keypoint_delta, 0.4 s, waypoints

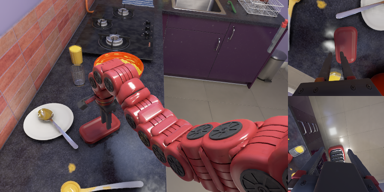R 548 354 633, 0 100 -1, 93 0 -36, 80. L -85 653 489, 0 100 0, -64 1 77, 26. Camera 743, 7 70 71, 99 -10 0

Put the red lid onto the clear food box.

R500500500 L499511500499499501499499501
